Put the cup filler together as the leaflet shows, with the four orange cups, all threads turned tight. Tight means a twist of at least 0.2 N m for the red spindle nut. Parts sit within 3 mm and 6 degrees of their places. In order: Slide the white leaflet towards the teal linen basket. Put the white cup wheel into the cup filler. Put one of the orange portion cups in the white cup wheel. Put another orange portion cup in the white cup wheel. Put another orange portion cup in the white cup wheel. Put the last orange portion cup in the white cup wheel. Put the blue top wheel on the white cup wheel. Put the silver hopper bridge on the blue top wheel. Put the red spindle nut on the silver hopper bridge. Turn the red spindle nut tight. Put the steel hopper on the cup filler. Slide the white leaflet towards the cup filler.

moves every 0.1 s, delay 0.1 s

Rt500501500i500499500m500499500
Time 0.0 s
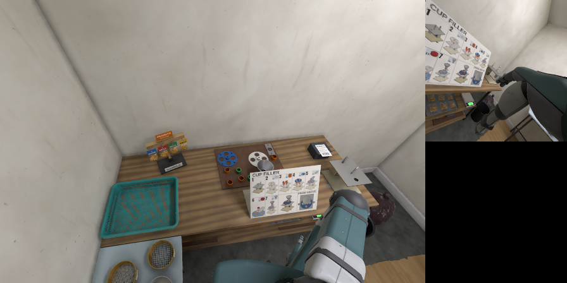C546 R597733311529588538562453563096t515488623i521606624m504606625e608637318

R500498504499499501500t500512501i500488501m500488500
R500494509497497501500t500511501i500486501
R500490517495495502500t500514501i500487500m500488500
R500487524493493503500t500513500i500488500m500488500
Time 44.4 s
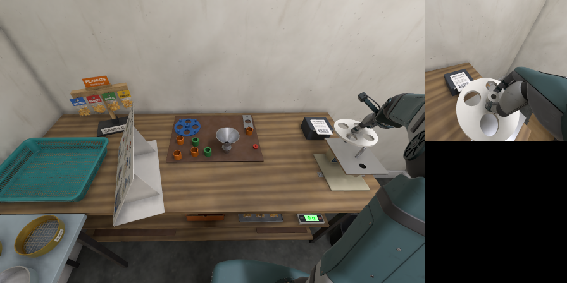C546 R642618383483593533590501543010t516530624i516565625m507545563e575541284

R525508481500506499500
R518507486500504500500t500513497
R510504492
hold
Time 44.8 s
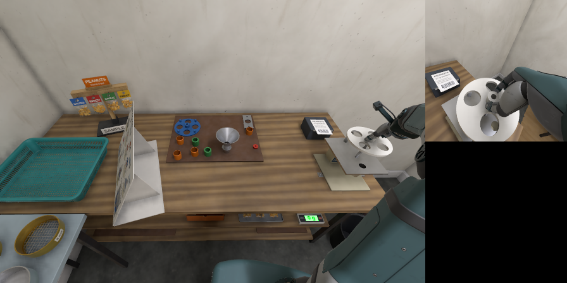C546 R652621376486593535593501536010t515529624i516565625m507545563e578542283

hold
hold
R501503500500500500500
R501507501
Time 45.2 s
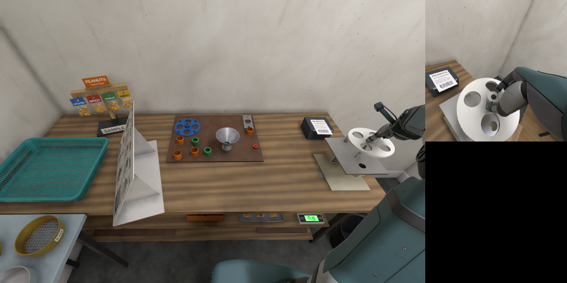C546 R652622376486593535593501536010t515529624i516565625m507545563e579542283

R500511501
R500515501
R500518500
R500520500
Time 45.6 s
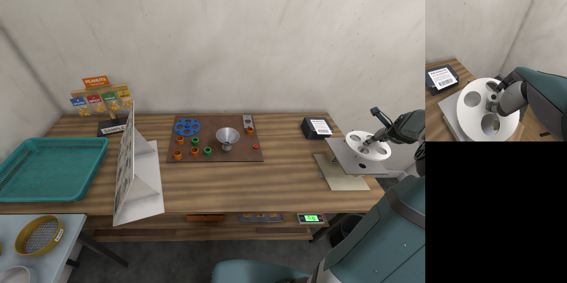C546 R652627377486593535593501536010t515529624i516565625m507545563e580543285

R500521500
R500521500
R500520500
R500520499t502514496
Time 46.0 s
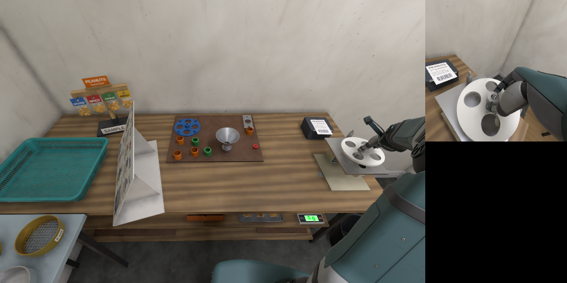C546 R652636377486593535593501536010t515529624i516565625m507545563e582545288

R500518499
R500515500
R500509500
hold
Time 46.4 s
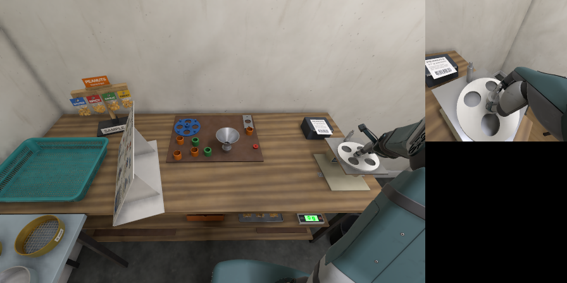C546 R652643377486593535593501536010t515529624i516565625m507545563e585547290

hold
hold
Rt502510497i501491498
Rt500503499i500497499
Rt500499500i500501500
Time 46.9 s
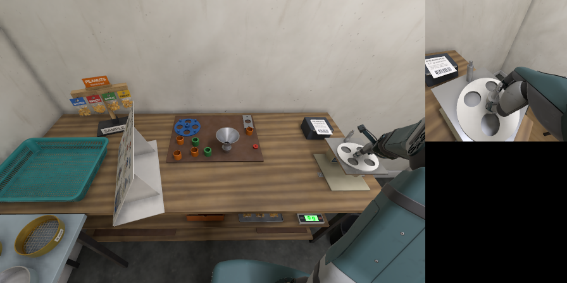C546 R652644377486593535593501536010t515529624i516566625m507545563e585547290

Rt500497500i500503500
Rt500495500i500505500
R500500500t500491500i500507500m500499505
Rt500494500i500504500m500500506
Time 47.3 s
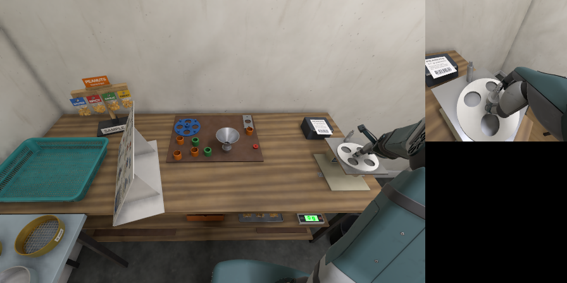C546 R652643377486593535593501536017t515525624i515570625m507545563e585547290

Rm500500506
R500499500m500500506
R500491498m500499505
R501482498
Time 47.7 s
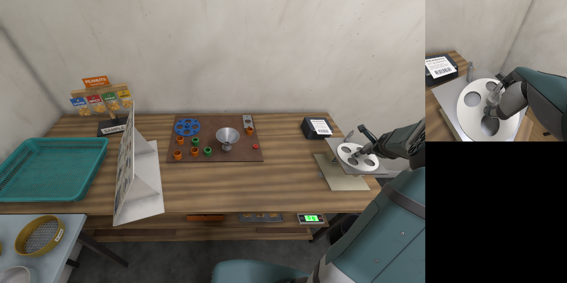C546 R652643377486593535593501536023t515520624i515573625m507544572e585547290

R499474501
R496470507500499501500t500493500i500507500
R489468515500497501500
R481471522500495500500t500495500
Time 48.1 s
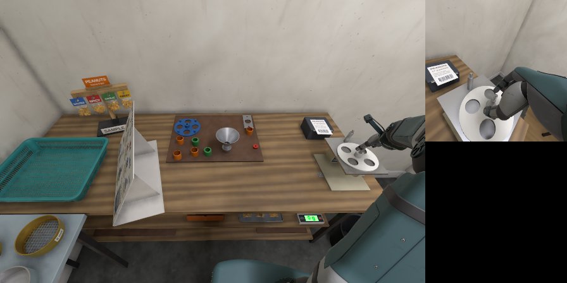C546 R651632378485593534593501537027t515517624i515576625m507543574e582544287

R471476525501493500500
R461482525501493500500
R453488521501492501500
R447493516501492501500
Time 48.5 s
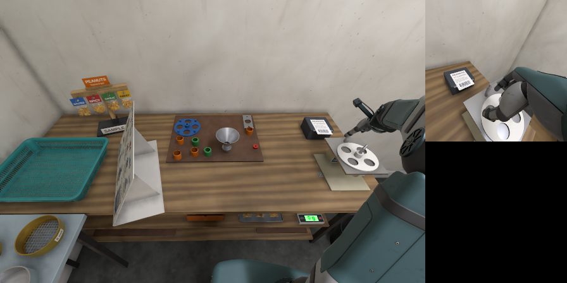C546 R638623388482592534589501546032t515514624i515580625m507543574e577542287

R444497510502492501500m500500501
R442499505502492501500
R442502503502492501500
R442503502501491501500
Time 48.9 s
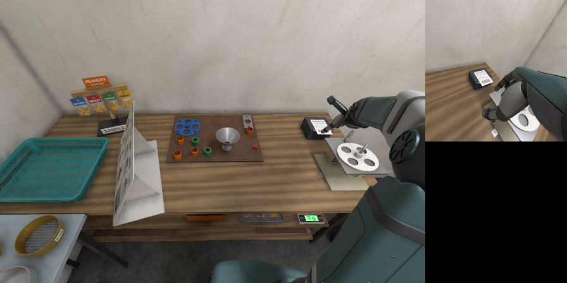C546 R612622391476591534582500557032t515514624i515580625m507543574e567538282

R442505501501491501500
R442505500502491502500
R442506499502491502500
R442507499501491502500
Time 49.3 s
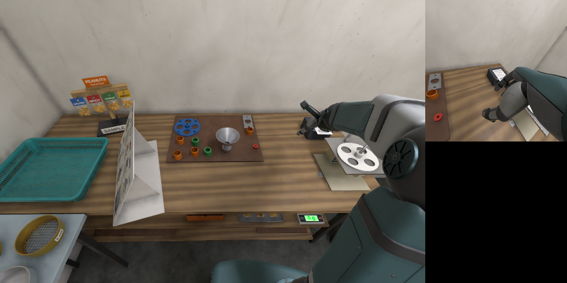C546 R591623390472590532575500566032t515514624i515580625m507543575e562536278

R442508500501490502500
R442508501502490502500
R442508501502490502500
R442508502501490502500
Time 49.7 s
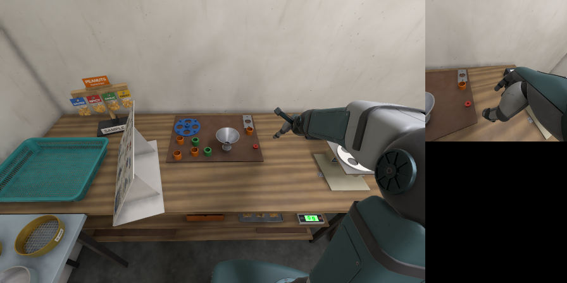C546 R567627389466589530565500576032t515514624i515580625m507543575e557535276

R442509502501490502500
R442509503501490502500
R442510503501490502500
R442511504501490502500
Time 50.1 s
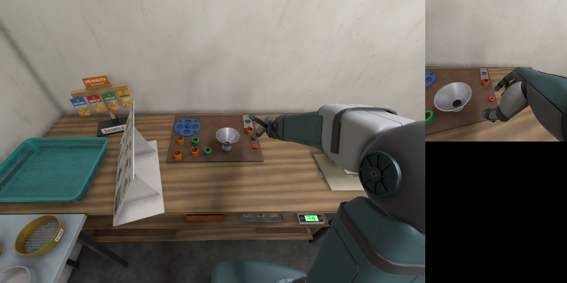C546 R544630389459588526553500585032t515514624i515580625m507543575e553535277

R442512505501490502500
R443513505501490502500
R443513505501490502500
R443514505501490502500
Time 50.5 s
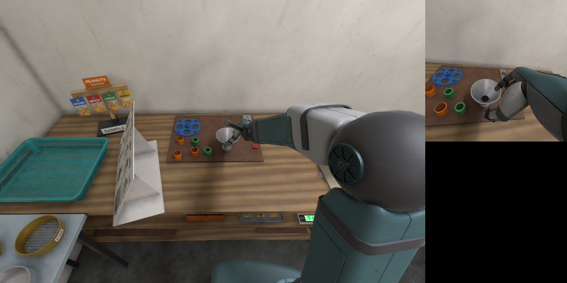C546 R520636391454586520540500592032t515514624i515580625m507543575e549537283

R444516506501491502500
R445518507500491502500
R446520508500492502500
R447523508501492501500
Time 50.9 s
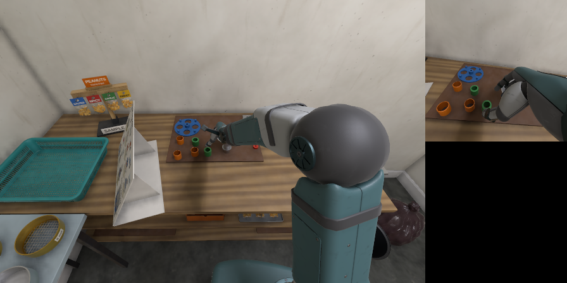C546 R495644393449585513526500596032t515514624i515580625m507543575e539543294

R449526508501492501500
R452527508500493501500
R458527508500494500500
R465527507500495500500
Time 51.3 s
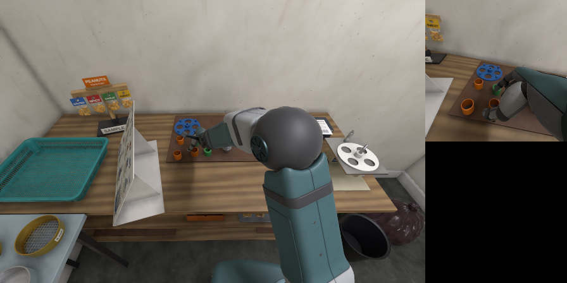C546 R477653395448585508517501599032t515514624i515580625m507543575e532550302

R474523505501496501500
R482518503
R491510501500499500500
R497504500
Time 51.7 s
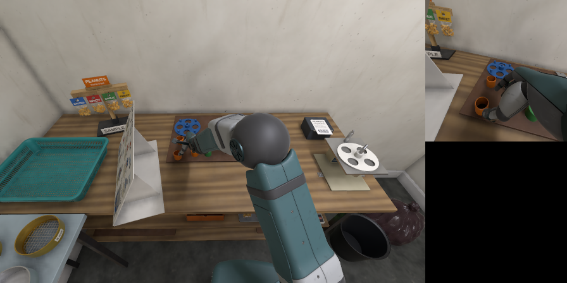C546 R467662397447585506512500599032t515514624i515580625m507543575e525558309

hold
hold
R497506500
R493512501500499500500
R491516501
